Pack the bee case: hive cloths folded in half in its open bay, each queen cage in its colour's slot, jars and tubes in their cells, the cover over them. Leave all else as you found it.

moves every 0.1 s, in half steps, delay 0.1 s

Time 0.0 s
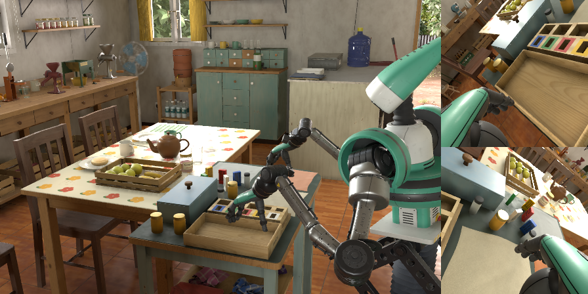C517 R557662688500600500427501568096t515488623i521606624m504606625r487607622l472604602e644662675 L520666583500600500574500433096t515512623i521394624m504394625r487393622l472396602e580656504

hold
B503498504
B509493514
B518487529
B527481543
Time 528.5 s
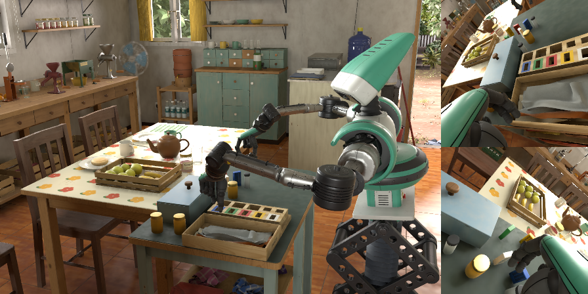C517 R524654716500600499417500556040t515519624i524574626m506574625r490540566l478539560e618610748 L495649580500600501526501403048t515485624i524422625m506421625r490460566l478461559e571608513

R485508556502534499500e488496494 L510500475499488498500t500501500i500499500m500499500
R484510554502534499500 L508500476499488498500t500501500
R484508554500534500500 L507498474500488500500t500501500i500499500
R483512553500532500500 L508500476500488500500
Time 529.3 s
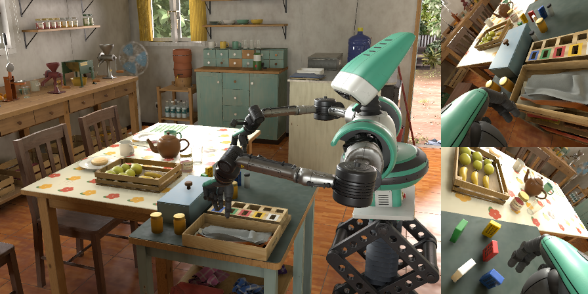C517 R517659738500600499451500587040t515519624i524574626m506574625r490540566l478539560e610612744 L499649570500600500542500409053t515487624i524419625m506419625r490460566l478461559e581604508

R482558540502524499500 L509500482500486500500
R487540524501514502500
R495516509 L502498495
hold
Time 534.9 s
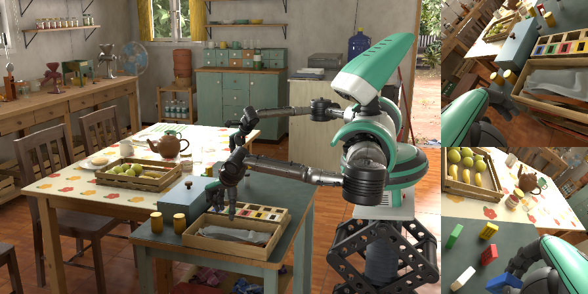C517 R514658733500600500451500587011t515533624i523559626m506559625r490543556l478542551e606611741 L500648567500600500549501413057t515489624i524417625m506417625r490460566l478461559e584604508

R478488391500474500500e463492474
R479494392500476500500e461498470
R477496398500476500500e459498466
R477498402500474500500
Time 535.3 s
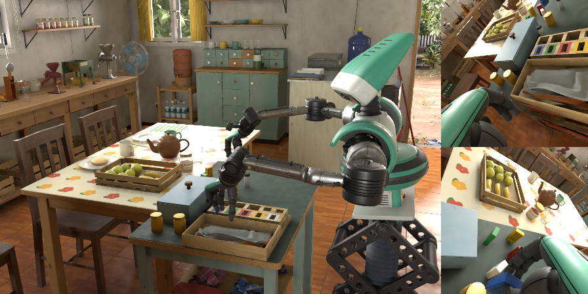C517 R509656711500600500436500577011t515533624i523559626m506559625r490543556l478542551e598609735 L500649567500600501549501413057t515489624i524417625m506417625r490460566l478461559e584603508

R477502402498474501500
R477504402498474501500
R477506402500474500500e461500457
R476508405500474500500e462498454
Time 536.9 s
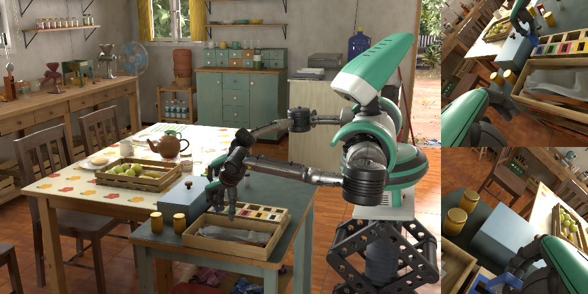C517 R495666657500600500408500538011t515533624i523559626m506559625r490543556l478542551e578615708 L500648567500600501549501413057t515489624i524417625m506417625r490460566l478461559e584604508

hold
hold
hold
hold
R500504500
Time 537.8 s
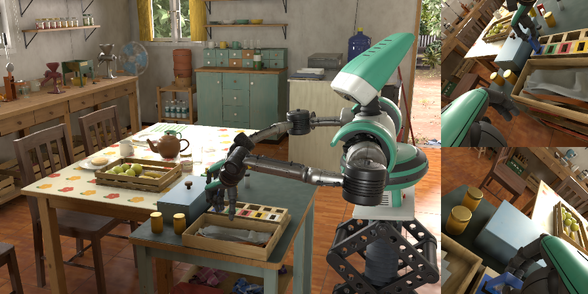C517 R494669656500600501409500541011t515533624i523559626m506559625r490543556l478542551e578616706 L500649567500600501549501413057t515489624i524417625m506417625r490460566l478461559e584604508

R502514499
R500512500
R500510500
R500510500
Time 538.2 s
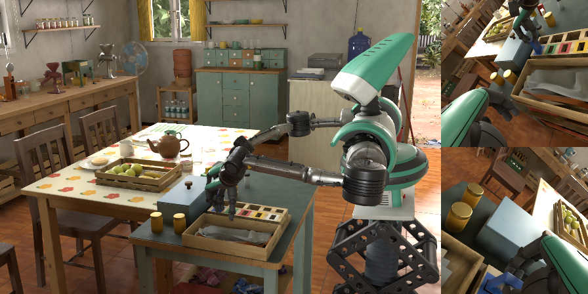C517 R494672656501600501409500541011t515533624i523559626m506559625r490543556l478542551e578617705 L500648567500600501549501413057t515489624i524417625m506417625r490460566l478461559e584604508

R500508500
R500504500
hold
hold
hold
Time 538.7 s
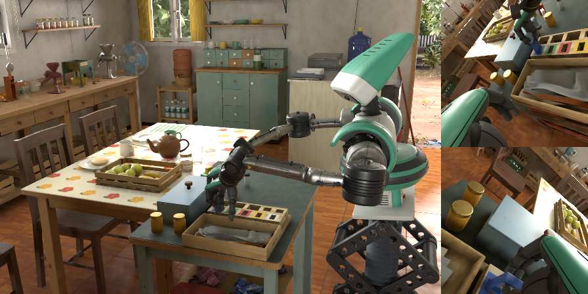C517 R494673656500600501409500541011t515533624i523559626m506559625r490543556l478542551e578618705 L500648567500600501549501413057t515489624i524417625m506417625r490460566l478461559e584604508

hold
R500506500
R500514500
R500520500
R500520500m499493497
R501520502
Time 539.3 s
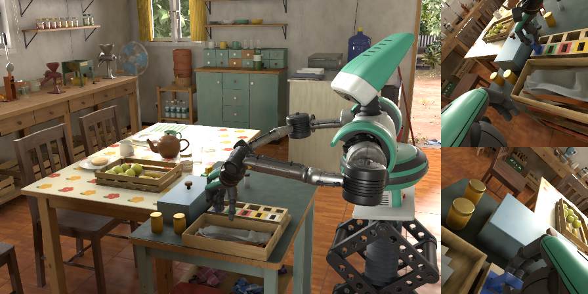C517 R494676656501600501409500541011t515533624i523559626m506559625r490543556l478542551e578620705 L500649567500600501549501413057t515489624i524417625m506417625r490460566l478461559e584604508

R501518502
R501518502e498500496
R502518499
R502518499
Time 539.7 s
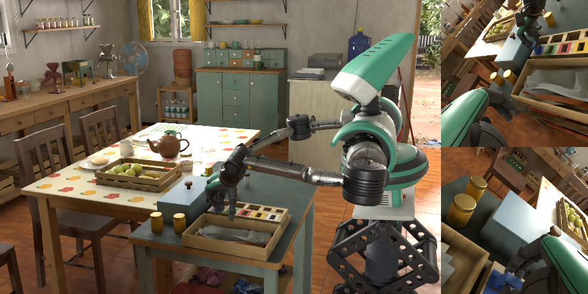C517 R494679656500600501409499541011t515533624i523559626m506559625r490543556l478542551e578620704 L500648567500600501549501413057t515489624i524417625m506417625r490460566l478461559e584603508

hold
hold
hold
hold
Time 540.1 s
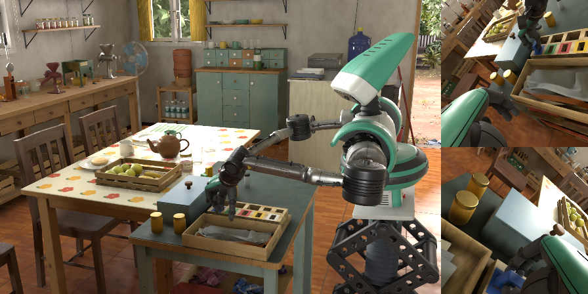C517 R494681656500600501409500541011t516532624i523559626m506559625r490543556l478542551e578620704 L500649567500600501549501413057t515489624i524417625m506417625r490460566l478461559e584603508

hold
Rt501510497i499495498m500496498
Rt500503499i500498499m500498499
Rt500499500i500501500m500501500
Rt500499500i500502500
Rt500499500i500502500m500502500
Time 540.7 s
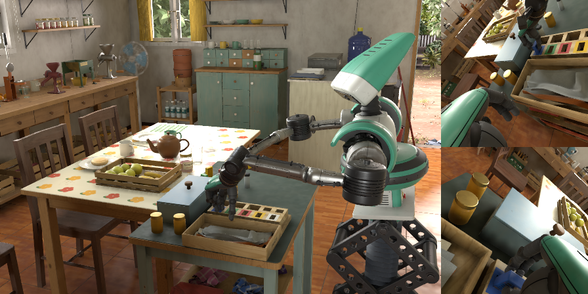C517 R494681656500600501409500541014t515530624i524560625m506560625r490543556l478542551e578621704 L500648567500600501549501413057t515489624i524417625m506417625r490460566l478461559e584603508

Rt500498500i500503500m500503500
Ri500502500
Ri500503500m500502500r500499501l500499501
Rt500499500i500504500m500503500r500499502l500500503
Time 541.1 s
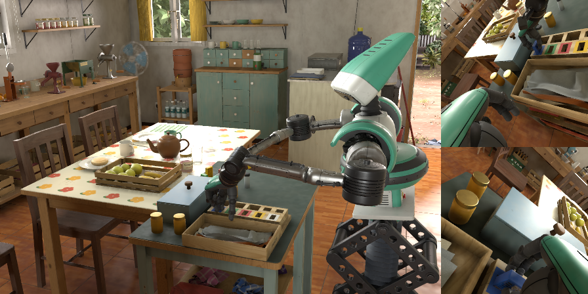C517 R494681656500600501409500541019t515529624i523563625m506563625r490543556l478542551e578621704 L500648567500600501549501413057t515489624i524417625m506417625r490460566l478461559e584603508

Rt500498500i500505500m500504500r500498506l500499504
Rr500499504l501498506
Rt500498500r500497504
Rt500498500i500502500m501503500r500499505l500499502
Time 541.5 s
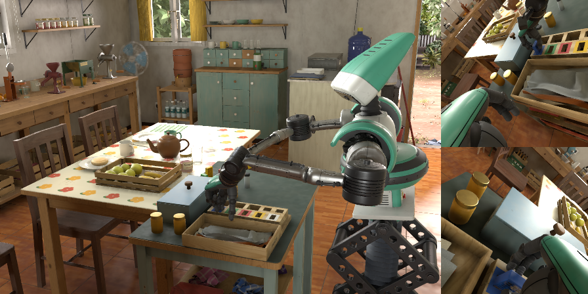C517 R494681656500600501409500541025t515527624i524567625m506566625r490541561l478540557e578621704 L500648567500600501549501413057t515489624i524417625m506417625r490460566l478461559e584603508

Rt500497500i500503500m501504500l500500502
Rt500497500i500502500
hold
Rr500500501
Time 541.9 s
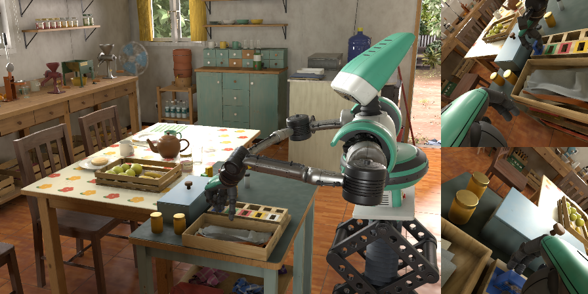C517 R494681656500600501409500541031t515524624i524570625m507570625r490540566l479539560e578621704 L500648567500600501549501413057t515489624i524417625m506417625r490460566l478461559e584603508

Rl501499501
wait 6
R502488499t500499500i500501500
R502476499m500501500
R501460502
R502450504t500498500i500501500m500501500
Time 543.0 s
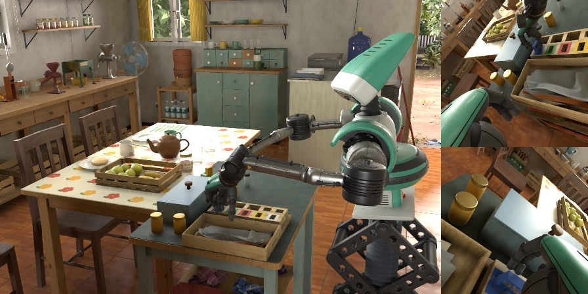C517 R494678656500600501409500542032t515523624i524571625m507571625r490540566l479539560e578619705 L500649567500600501549501413057t515489624i524417625m506417625r490460566l478461559e584603508

R503434521500494500500i500501500
R508428539498486501500i500501500m500501500
R509442560498480501500i500501500e528472567
R513470574497476499500e538484573
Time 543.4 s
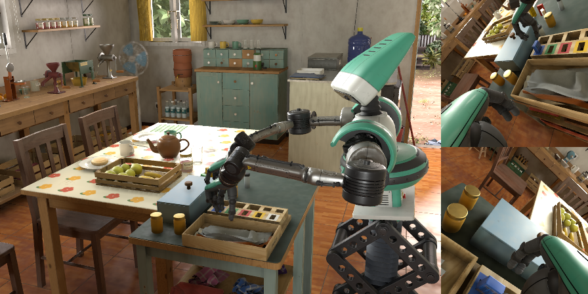C517 R495665661500600500407500536035t515522624i524572625m507572625r490540566l479539560e581613714 L500649567500600501549501413057t515489624i524417625m506417625r490460566l478461559e584604508

R516486588499474498500e546494578
R517490599500474500500i500501500m500501500e556500579
R517494609500472500500e562502577
R517494614500472500500e564502569
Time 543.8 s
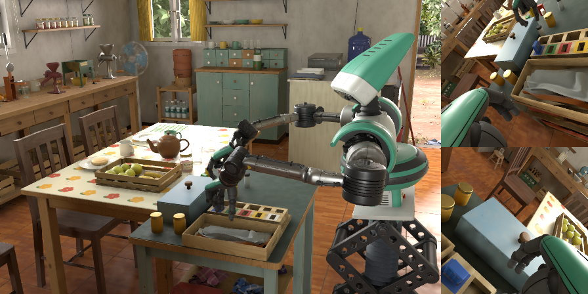C517 R498662680500600500402499518036t515522624i524572625m507573625r490540566l479539560e592613730 L500649567500600501549501413057t515489624i524417625m506417625r490460566l478461559e584604508

R516496612499472498500e564502558
R516496606499472498500t500499500e556502546
R513500596500474500500e546504535
R508502585500478500500
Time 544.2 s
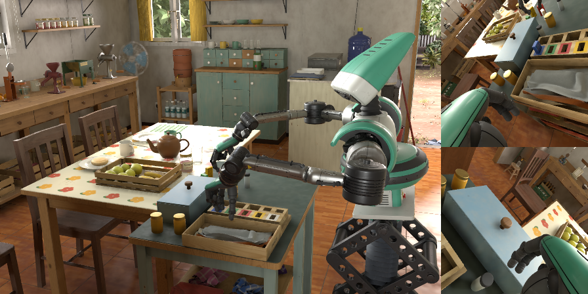C517 R502661702500600500400500498037t515521624i524573625m507573625r490540566l479539560e604613740 L500648567500600501549501413057t515489624i524417625m506417625r490460566l478461559e584603508

R504504573500482500500
R504512567500484500500
R503516561500486500500
R503518556502486499500
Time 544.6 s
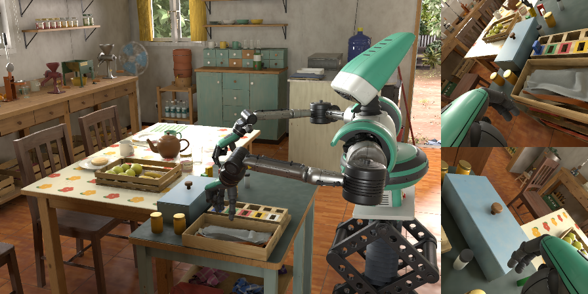C517 R503662717500600500401500485037t515521624i524573625m507573625r490540566l479539560e609615743 L500649567500600501549501413057t515489624i524417625m506417625r490460566l478461559e584603508

R502522550502488499500
R500522547500488500500
R499526538500488500500
R498522532500490500500
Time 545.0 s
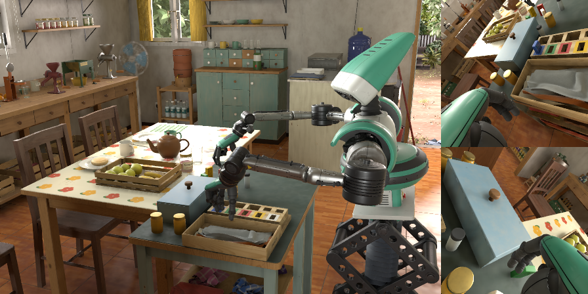C517 R503667728500600500403500476037t515521624i524573625m507573625r490540566l479539560e609618743 L500649567500600501549501413057t515489624i524417625m506417625r490460566l478461559e584603508

R500514518
hold
hold
R500498500
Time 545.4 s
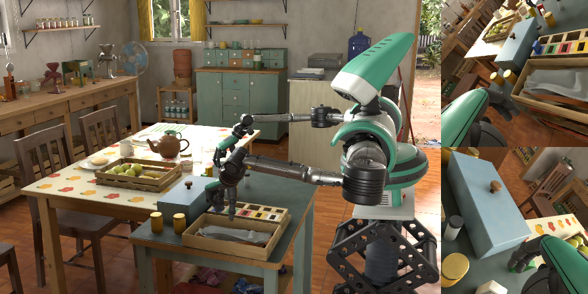C517 R503670731500600500404500473037t515521624i524573625m507573625r490540566l479539560e609619743 L500648567500600501549501413057t515489624i524417625m506417625r490460566l478461559e584603508

R501502502
R502516504500502500500
R503532507500504500500t500501500i500499500
R504542505500504500500m500499500e505510502
R504546503500504500500t500502500i500498500m500498500e503510501
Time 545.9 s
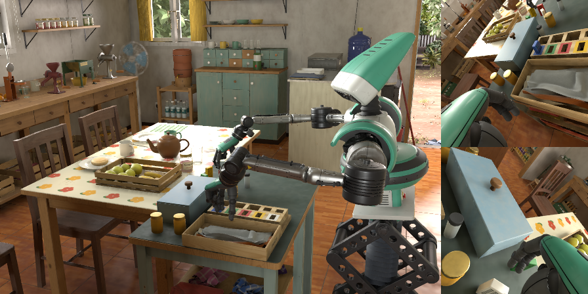C517 R503674732500600500403500475037t515521624i524572625m507573625r490540566l479539560e610621743 L500649567500600501549501413057t515489624i524417625m506417625r490460566l478461559e584603508

R500544500t501504500i500498500r500500499l500500499
R500540500t500501500i500499500r500501500
R500524500
hold
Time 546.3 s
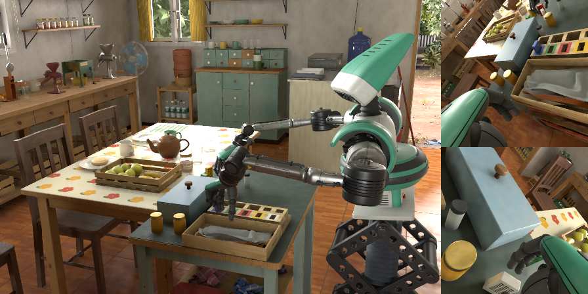C517 R503683732500600500403500476032t515524624i524571625m507571625r490540566l479539559e609624742 L500648567500600501549501413057t515489624i524417625m506417625r490460566l478461559e584604508

R500500500
Rr500499500
Rt500502500i500497500m500497500
Rt500504500i500495500m500495500
Rt500505500i500495500
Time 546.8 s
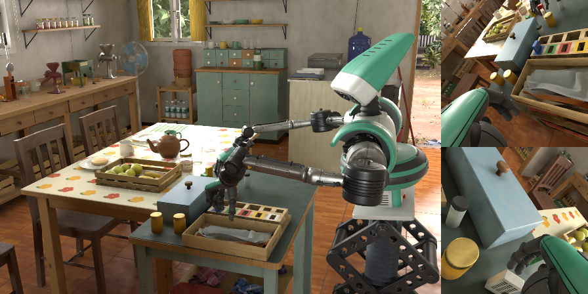C517 R503683732500600500403500476029t515524624i524568625m507569625r490540566l479539559e609624742 L500648567500600501549501413057t515489624i524417625m506417625r490460566l478461559e584604508

Rt500504500i500495500m500495500
Rt500504500i500495500m500495500
Rt500504500i500495500m500495500
Rt500504500i500495500m500495500
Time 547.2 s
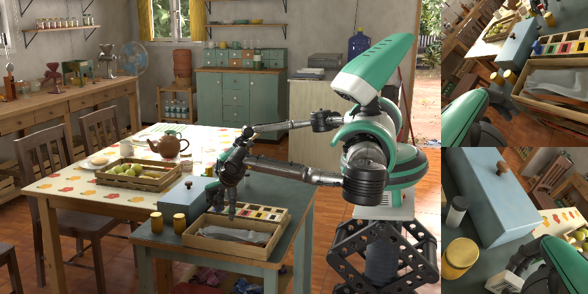C517 R503683732500600500403500476018t515529624i524562626m507563625r490540566l479539559e609624742 L500648567500600501549501413057t515489624i524417625m506417625r490460566l478461559e584604508

Rt500504500i500494500m500495500
Rt500504500i500494500m500495500
Rt500502499i500499499m500499499
Rt501508497i499498498m499498498r500501499
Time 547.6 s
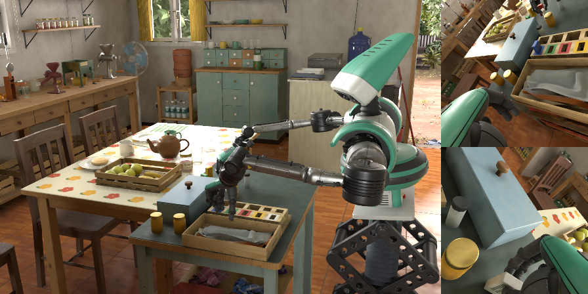C517 R503683732500600500403500476013t515530625i524558626m507559626r490540566l479539559e609624742 L500648567500600501549501413057t515489624i524417625m506417625r490460566l478461559e584604508

Rt501513496i499496498m499496498r500500497l500500498
Rt501514496i499494498m499495498l501500497
Rt501512497m500494498r500500497
Ri499493498r500500497l501501497
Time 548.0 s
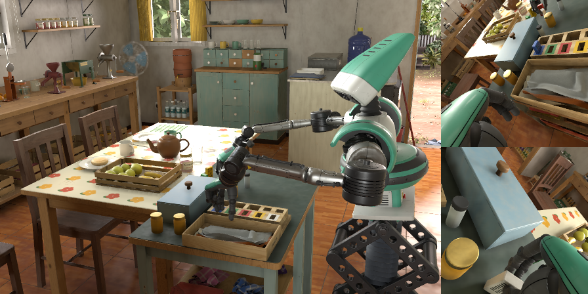C517 R503683732500600500403500476011t515533624i524559625m506560625r490540563l479539557e609624742 L500648567500600501549501413057t515489624i524417625m506417625r490460566l478461559e584604508

Rr500500497
Rr500500497l500500498
Rr500500497l500500498
hold
R500498500r500501497l500501498
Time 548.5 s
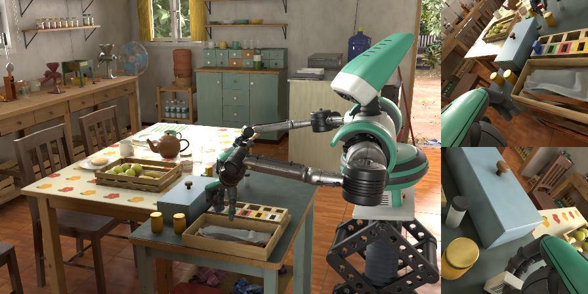C517 R503683732500600500403500476011t515532624i524559625m507559625r491540559l479539553e609624742 L500648567500600501549501413057t515489624i524417625m506417625r490460566l478461559e584604508

R500492500
R500484500
R500476500r499501499l500501499
R502470499
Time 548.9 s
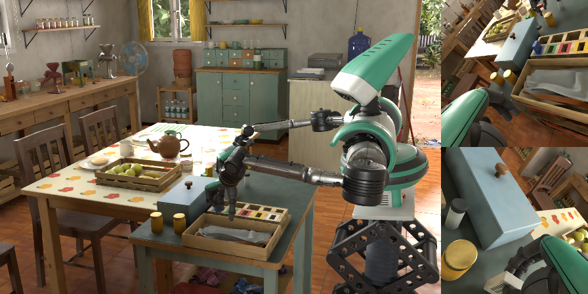C517 R503681732500600500403500476011t515532624i524559625m507559625r490541557l479540552e609623742 L500648567500600501549501413057t515489624i524417625m506417625r490460566l478461559e584604508

R502464499
R502458499r500502499l500501499
R502444499
R504432494
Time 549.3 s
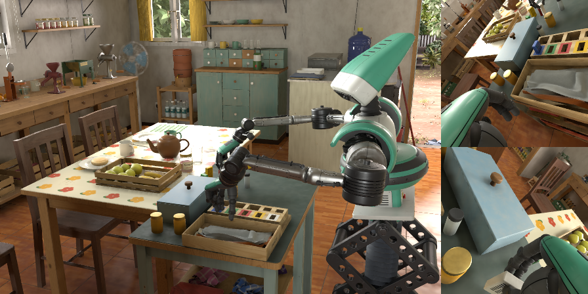C517 R504672732500600500403500476011t515532624i524559625m507559625r490543556l478542551e610620743 L500648567500600501549501413057t515489624i524417625m506417625r490460566l478461559e584604508

R505432491e505470506
R507446488500502500500e507472505
R513462476500508500500
R521474461500514500500
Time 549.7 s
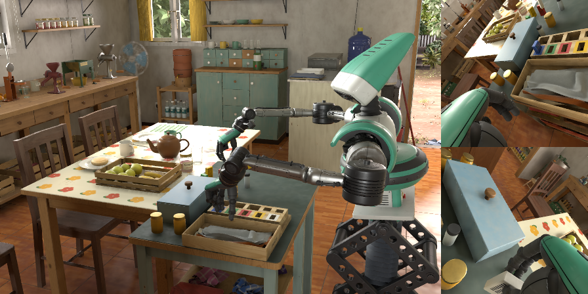C517 R505660729500600500402500478011t515532624i524559625m507559625r490543556l478542550e612614745 L500648567500600501549501413057t515489624i524417625m506417625r490460566l478461559e584603507

R531484440500516500500
R539486425500518500500
R545488409500518500500
R550490400499518498500
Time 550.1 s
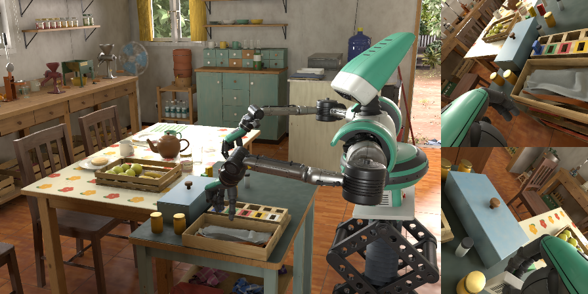C517 R512657714500600500400500491011t515532624i524559625m507559625r490543556l478542550e616613747 L500649567500600501549501413057t515489624i524417625m506417625r490460566l478461559e584603508

R551492393499518498500
R549494394500520500500e487488495
R545496400500520500500
R543498406499518498500
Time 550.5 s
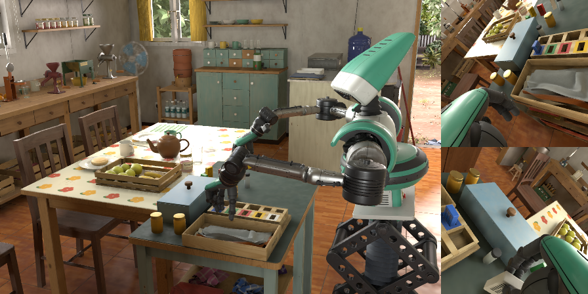C517 R522656693500600501400500504011t515532624i524559625m507559625r490543556l478542550e614611746 L500649567500600501549501413057t515489624i524417625m506417625r490460566l478461559e584604508

R541502405497518499500
R540504403498518501500
R540508403500518500500
R538508404499518498500e437498453
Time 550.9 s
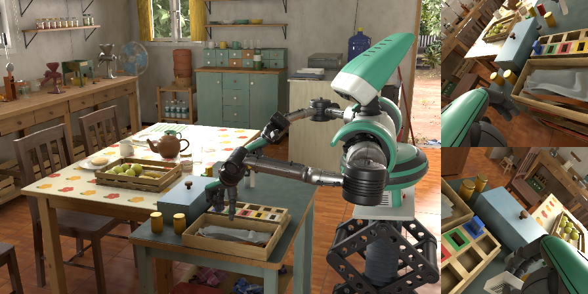C517 R531657673499600500401499517011t515532624i524559625m507559625r490543556l478542550e604612740 L500648567500600500549501413057t515489624i524417625m506417625r490460566l478461559e584604508

R535510407499518498500e436498446
R533510413500518500500e436502442
R532514420500518500500e441506438
R528514429500516500500
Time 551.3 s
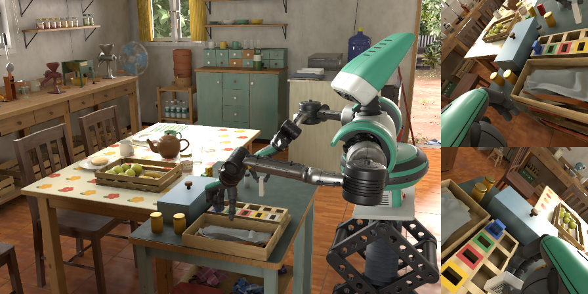C517 R538659655500600500404500529011t515532624i524559625m507559625r490543556l478542550e591612728 L500649567500600500549500413057t515489624i524417625m506417625r490460566l478461559e584604508

R521510439500514500500
R519514448499512498500
R516514455499508498500
R514516460500506500500
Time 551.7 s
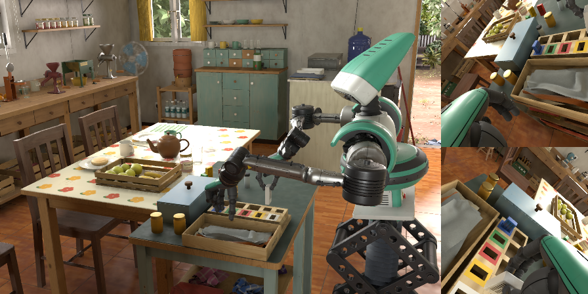C517 R542662643500600500407500538011t515532624i524559625m507559625r490543556l478542550e583614718 L500649567500600501549501413057t515489624i524417625m506417625r490460566l478461559e584604508

R512518465500504500500
R510520471500504500500
R508520476500504500500
R507516481500504500500
